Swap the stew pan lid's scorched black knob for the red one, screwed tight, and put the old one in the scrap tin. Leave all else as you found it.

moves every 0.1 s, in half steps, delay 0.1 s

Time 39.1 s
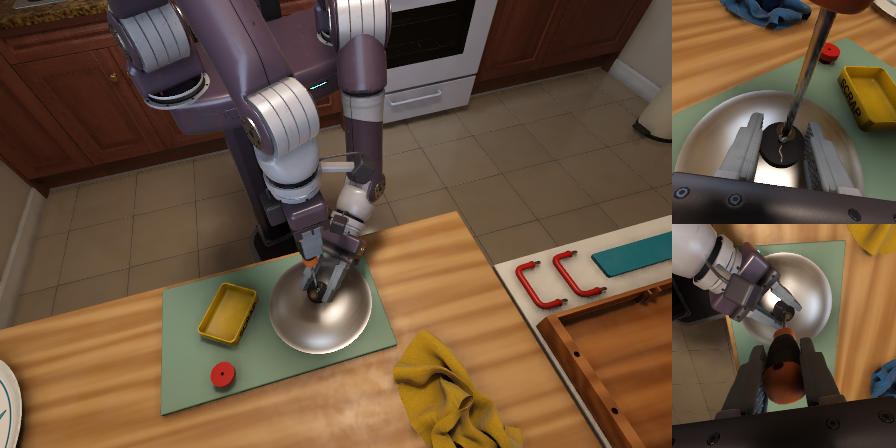C554 R482616326500600500538500408032e448514367 L479657322455550426415500552041e504564391

R500496502500500500500
hold
R500500502
R499508504
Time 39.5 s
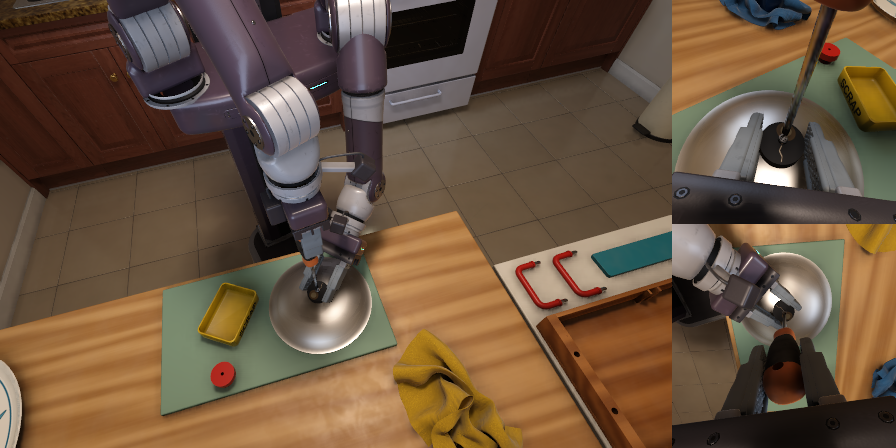C554 R482616326500600500538500408032e448514367 L479657322455550426415500552041e504564391

R499512504500492500500
R499508504500454500500
R499502504500412500500
R497502505500392500500
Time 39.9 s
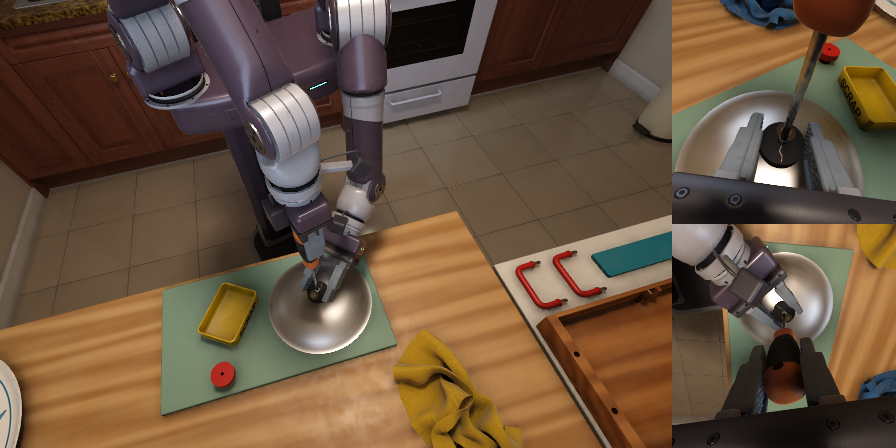C554 R482618327500600500559500419032e449515367 L479657322455550426415500552041e504564391

R497502503498388500500
R495502503500390500500
R496502501500388500500
R496502501500388502500
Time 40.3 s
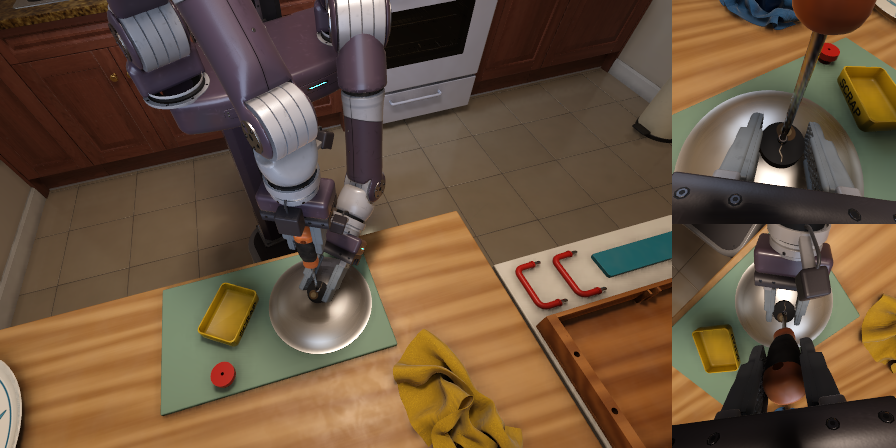C554 R481618327501600500599499489032e448514367 L479657323455550426415500552041e504564391

R498502502498388502500
R498502502498386500500
R496502501498388500500
R496502499500388500500
